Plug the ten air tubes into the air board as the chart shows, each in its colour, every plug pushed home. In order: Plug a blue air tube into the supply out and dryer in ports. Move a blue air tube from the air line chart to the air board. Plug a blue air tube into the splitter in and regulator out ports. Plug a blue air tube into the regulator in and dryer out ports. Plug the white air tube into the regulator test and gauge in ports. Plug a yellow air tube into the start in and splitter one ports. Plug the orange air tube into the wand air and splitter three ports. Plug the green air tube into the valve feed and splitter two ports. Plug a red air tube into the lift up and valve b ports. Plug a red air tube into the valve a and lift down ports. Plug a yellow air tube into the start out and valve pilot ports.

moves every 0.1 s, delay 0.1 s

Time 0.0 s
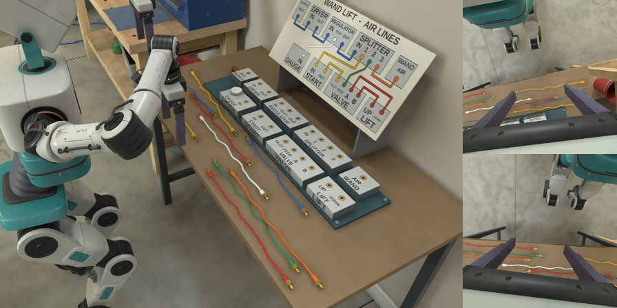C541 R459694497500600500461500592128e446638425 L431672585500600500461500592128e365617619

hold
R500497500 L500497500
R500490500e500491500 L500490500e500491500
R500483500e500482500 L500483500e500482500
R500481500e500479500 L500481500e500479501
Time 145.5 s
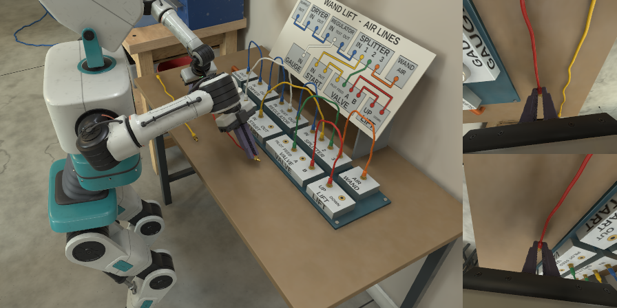C541 R522735513540587471571491569011e494643470 L467735612483587545413508452012e427647627

R521484473518504502500 L525483470493498484500
R521486474518505502500 L526486468493497484500
R521488475518505502500 L528489467492497484500e502493497
R521490475518506502500 L528490466492497484500
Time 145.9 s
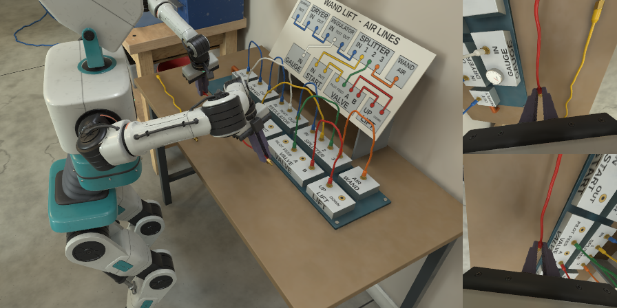C541 R531728502536593494576474559011e496638440 L478728599503594535418523447012e425644627

R521491475517507502500 L528491465492496484500
R521492476517507502500 L529492464492495484500
R520493477517507502500e485511453 L529493464492495485500
R519493477517508502500e483511458 L530494463492495485500
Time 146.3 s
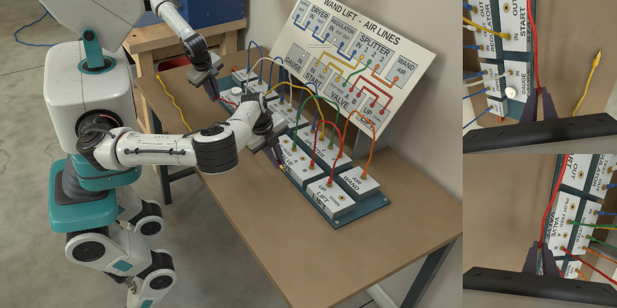C541 R541724489534592518583462540011e490643410 L491724581526594524430535437012e431643624

R519493478517509502500 L531494462491494485500
R519494479517509502500 L530494462491494486500
R519495479516510502500 L531494462491493486500e521499484
R519495480516510503500 L531495461491493486500
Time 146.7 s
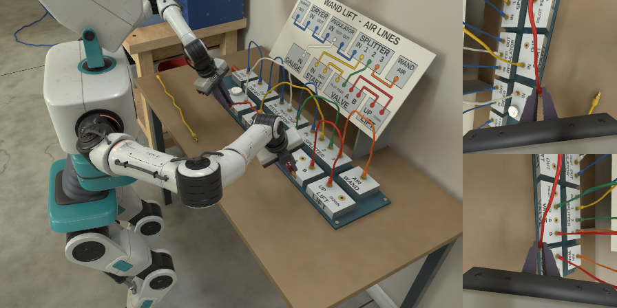C541 R548722481535587534588457521011e484648398 L503722566541590516443539428012e437643620

R519494481516510503500 L531495460491493487500
R518496481515511503500 L532495460491492487500
R518495482515511503500 L532495460491492487500
R518495484514511504500 L532495460491492488500
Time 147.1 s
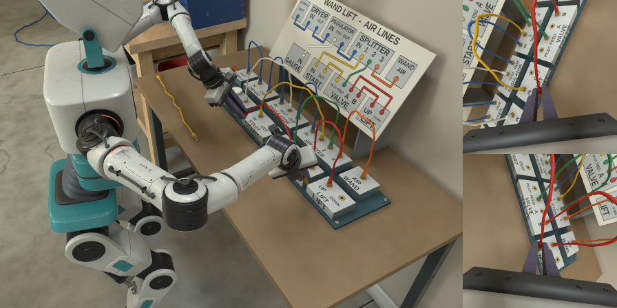C541 R556719472538579548591459496011e477654389 L516720548556582510460537416012e448645610

R518496484514512504500 L534495459490491488500e525509468
R518496485514512505500 L534496459490491489500
R518496486514512505500 L535495459490491489500
R519497488513513505500 L536495459490490489500
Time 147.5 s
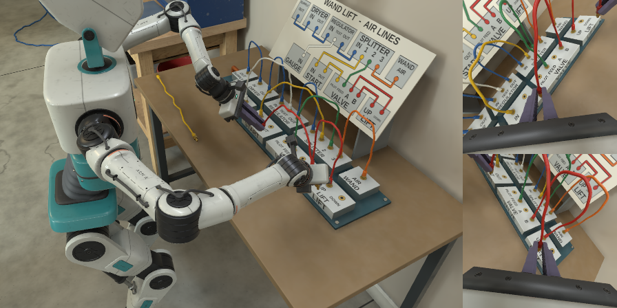C541 R565717465543569558590470469011e474659385 L533717527569572507480528406012e461651592

R519497489513513505500 L536497460490490490500
R521497490513513506500 L538498462489491490500e514514461
R523499493512513506500 L539499467489491490500e511517462
R526504503511513506500 L539503480489490491500e507519470
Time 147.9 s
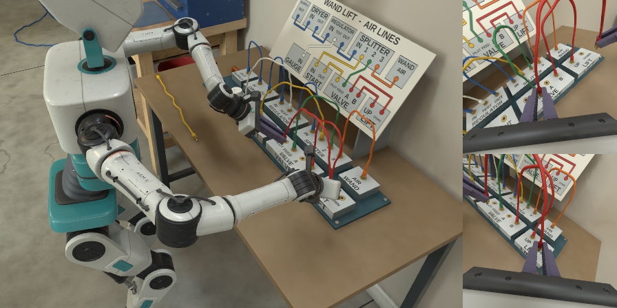C541 R574716460549562561584486447011e475661386 L549716510577563507498513401012e468658574

R527509511511512506500 L536509494489491492500
R522513512508509505500 L528513504492494494500
R515515509504506503500 L518515507496496497500
R507509504 L508510506498498499500
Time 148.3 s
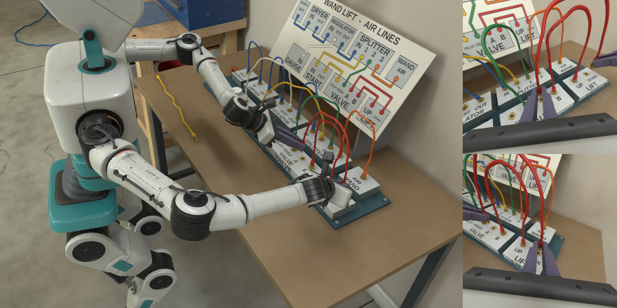C541 R584721465553558562576499435011e481665392 L561721509581558508509501400012e469666567

R502503501 L502504502
hold
hold
hold
R499503501501500501500 L499502500
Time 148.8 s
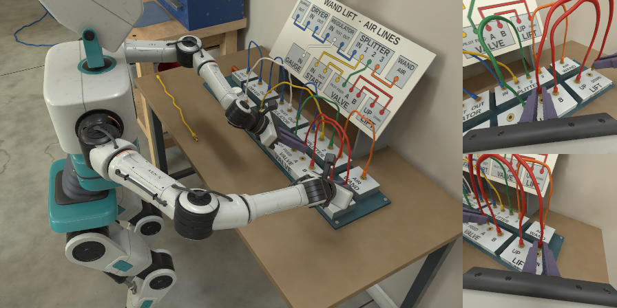C541 R584722465554558561575499434011e482665393 L562723510581558507509500400012e468667567

R499505501 L499504500501500501500
R500508501 L499508500
R500510500 L500510500
R500511500 L500510499
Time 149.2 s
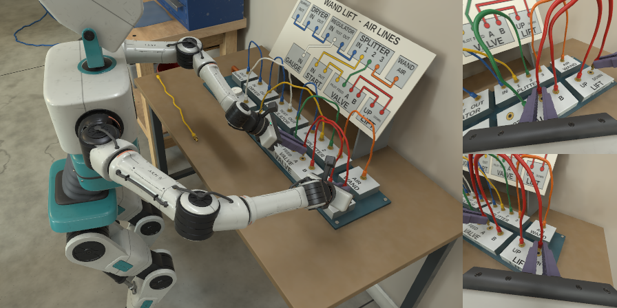C541 R584726465553558562576501434011e482667393 L561726510581558508509501400012e468669567

R500510500 L500509499
R500510500 L499509500
R500510500500499501500 L499510501500500501500
R498515499498499502500 L500513501500500502500
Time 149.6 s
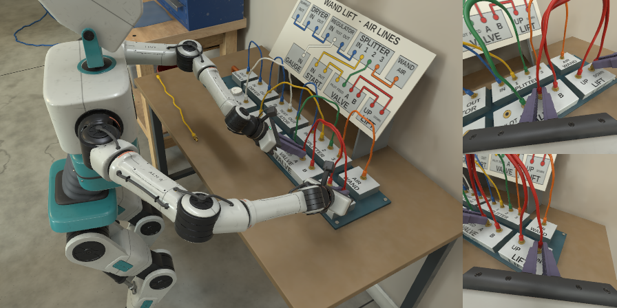C541 R584728465553557562576501435011e482669394 L561728509581558508509501400012e468670566

R497520499497500503500e503498504 L499516502500500503500
R496523498497500503500 L498517502500500504500
R496526498496499504500 L499521502
R496524498 L499520502500499505500
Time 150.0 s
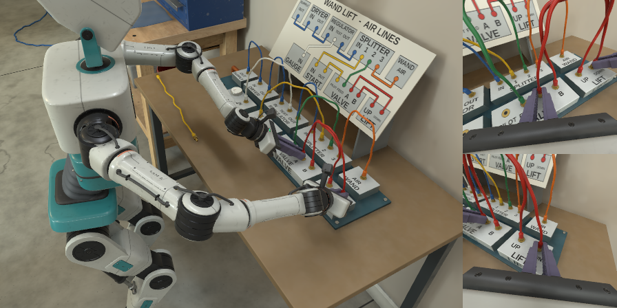C541 R584731465554558562575500434012e483669395 L561731509581558507508500400012e468672566

hold
hold
R497518500
hold
R497517500497499504504 L498516502500500505510
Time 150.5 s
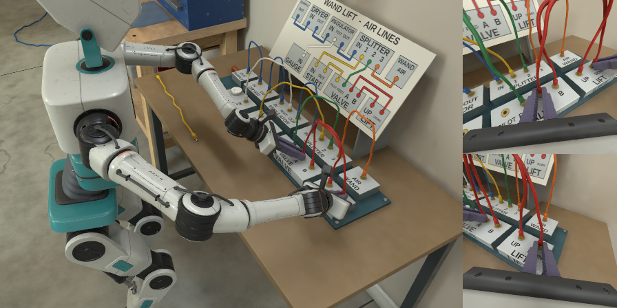C541 R584732465554558561575500434012e483670395 L561731509581558508509500400012e468672566

R498511500498499502500 L499510502500500503504
R499503500500500500515 L500503501500499501515
R500500500 L502496500500499499500
R498500503
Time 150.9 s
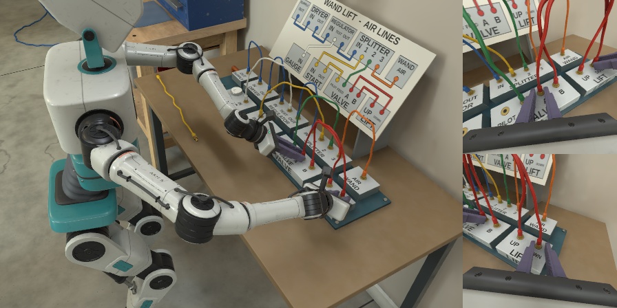C541 R584732464554558561575500434026e482670394 L561731509581558508509500400016e468672566

hold
R500499500 L499499500
R495494493 L492493499
R488487487 L483487498500501501500
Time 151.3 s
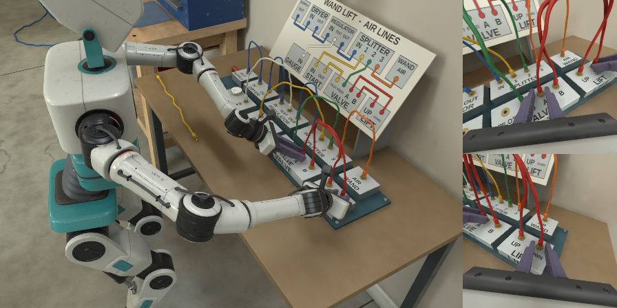C541 R583731464554558561575500434027e481668393 L560730509581558508510500400027e468671567

R478485485496498501500 L474485494504504504500e500482509
R470487486491496503500 L468487490507508508500e501477506
R465489491488495505500 L464490492509510511500
R462492497486495506500 L462492497510511512500
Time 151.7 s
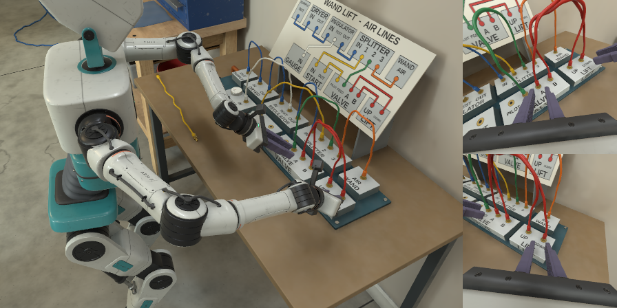C541 R571726458548567556578495438027e474661386 L546724506576565505499510400027e468663571

R463493506486495505500 L463493505511512512500
R464495513486495505500 L464495512511512512500
R467496517486495506500e506481508 L467496520510511513500
R470497520486495506500 L469497526510511513500
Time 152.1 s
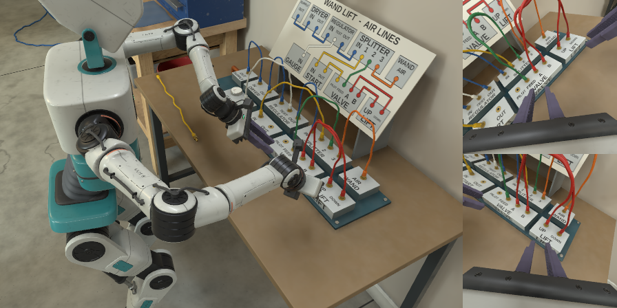C541 R557723462540579546582490444027e472656384 L532721510566575504481522404027e467657577

R472498522487495505500 L472498532511511512500
R474499521487495505500 L474500537511512512500
R477499520486495506500 L476500542510512513500
R478499520486495506500 L478500547510511513500
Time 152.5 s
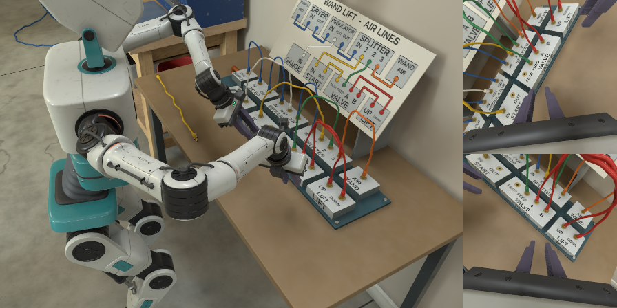C541 R544722472529591529588486454027e480646394 L520720527552585507458532415027e460649593

R478500518487495505500 L481501550511511513500
R478500516487495505500e514481531 L483502553511511512500
R479500516487495505500 L485502554510511512500
R479501516487495505500 L487502556510511512500e479493524
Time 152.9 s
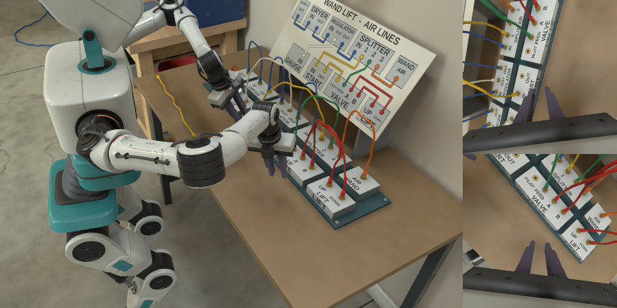C541 R536722479522597514591485463027e485640404 L513721547540591513441536428027e454647603

R479502516487495505500 L489502556511511512500
R478502516487495505500 L491502555511511512500
R476502516486495506500 L492502555510511512500
R476501516486495505500 L493503556510512512500
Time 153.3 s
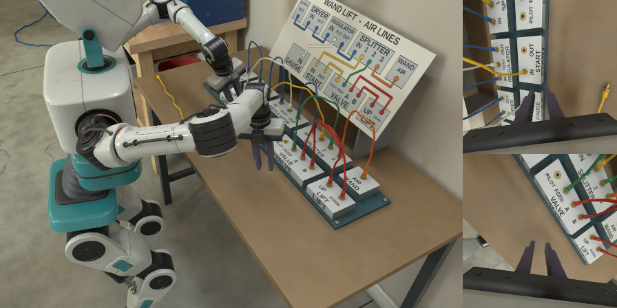C541 R525722487512599493596486474027e492633425 L509722575525594523422533448027e443645615

R475502517487495505500 L494503555511512512500
R474502517487495505500 L495502554511511512500
R474503519487495505500 L495502553511511512500
R474503521487495505500 L494503552511512511500e494498504
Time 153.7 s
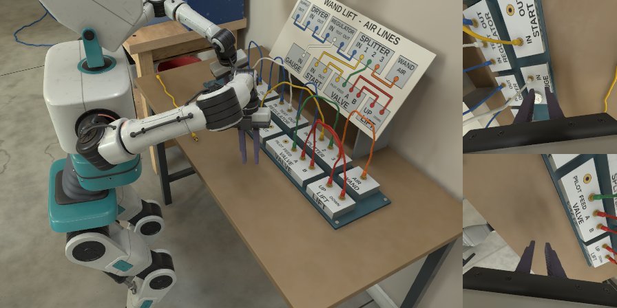C541 R514723495506596474598490484027e494632444 L507723599513593534409525467027e439646619

R476503524487495505500 L494504548511512511500
R478504526487495505500 L493504545510511511500
R479505528487495505500 L490505542510511512500
R481506530487495505500 L488506540511512511500
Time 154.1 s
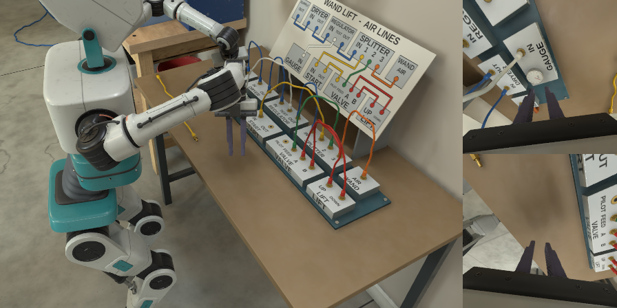C541 R505724505501590457600495492027e494636461 L504725617506589546402514485027e437646621

R484509528488495504500 L488508533510511510500
R488511523490496503500 L490510525508508509500
R494508514494498502500 L494507514505505505500
L498502505502502502500
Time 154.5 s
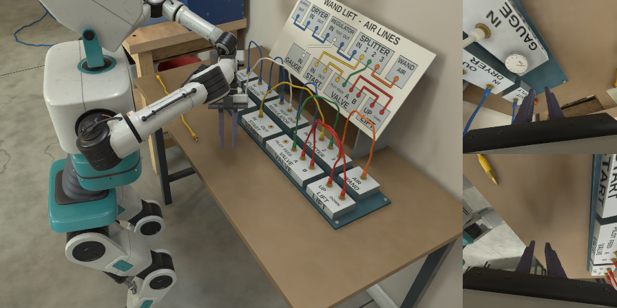C541 R499728516499582443600500498027e488646484 L500728630501582557400501500027e435648622

L500499500
hold
hold
hold
B500500503
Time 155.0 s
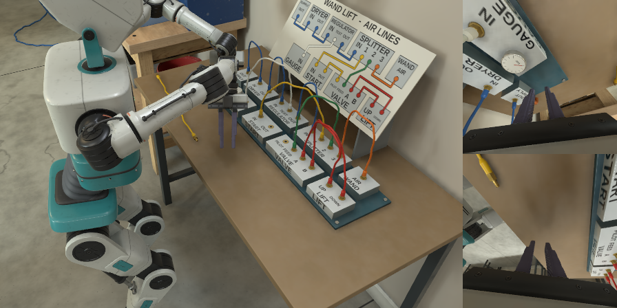C541 R499728517499582442600500499027e487648486 L500728631501582557400500501027e435648622

B497500513
B493500529
R499499501 L498500501 B489500545
B486499557
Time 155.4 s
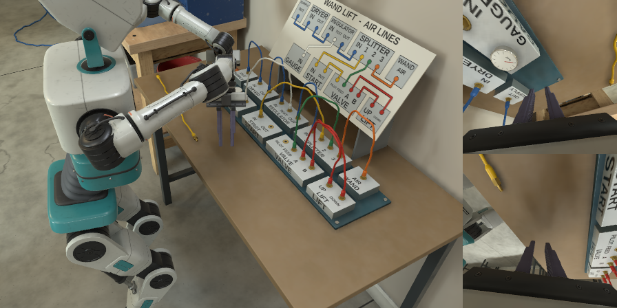C541 R497728521501582443600501503027e486648489 L493728634498582557400500497027e429648623

R499500501 L499500501 B483499565
B483499568
L499499500 B483499567
B485499563
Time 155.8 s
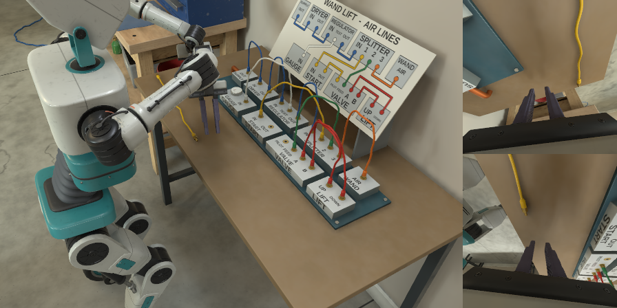C541 R484728537512582444598500522027e479648505 L459728648487582556402500478027e398648625

B487499554
L501500500 B490499542
B493500527
hold
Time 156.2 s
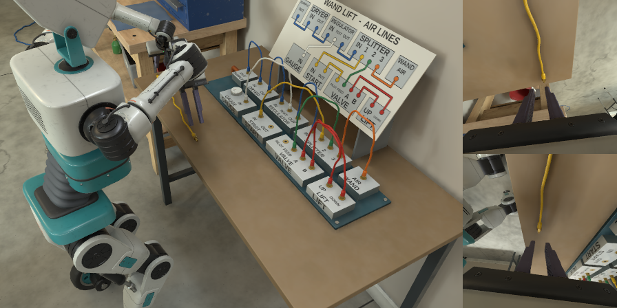C541 R471728550522582446593500538027e472648517 L427728655479582553407500462027e371648622

R501500499 L502500500
hold
hold
hold
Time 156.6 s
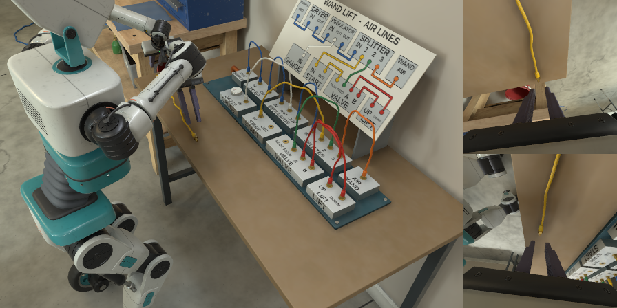C541 R470728551522582447592500539027e471647517 L424728655477582553408500460027e369648621

R499510500 L500510500
R499520501 L501520500
R498526501500501500500 L501526501
R498526501 L500526501500501500500
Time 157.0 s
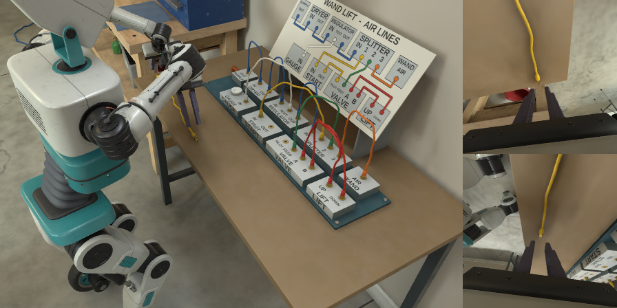C541 R469734551522582447592500539027e470652519 L425734655477582553408500460027e371651622

R499522500 L500522500
R500515500 L500516499
R500510500500500500500 L500509500
R500506500 L500505500
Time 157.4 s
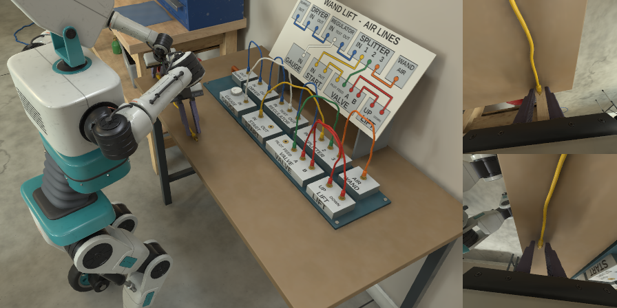C541 R469742551522582447592500538027e470657520 L424743655477582553408499461027e372655622

L501502500
hold
hold
R500500500500500500473 L500501500500500500473
hold
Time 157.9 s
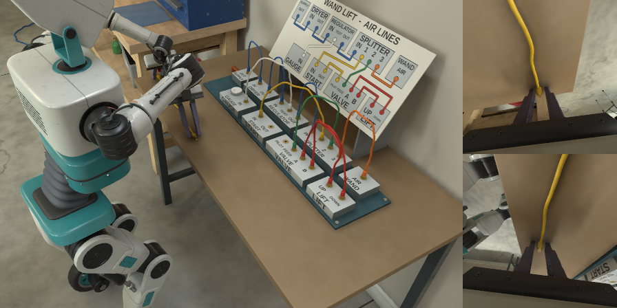C541 R469743551522582447592500538027e470657520 L425743655477582553408500461027e372655622

hold
hold
hold
hold
hold
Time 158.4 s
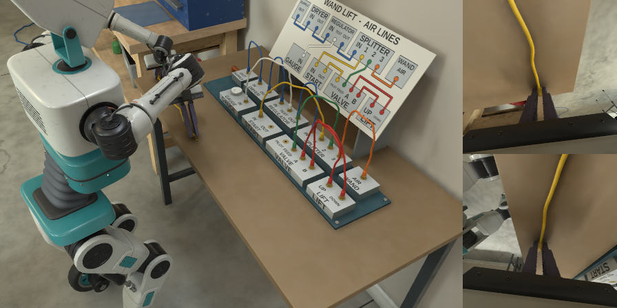C541 R469743551522582447592500538012e470657520 L425743655478582553408500461012e372655622

hold
R498491498503500499500 L497491498498500498500
R497480495506500499500 L497481494496500496500
R502470491511501498500 L501470489493499492500
R508467486515502497500 L507467484491499490500
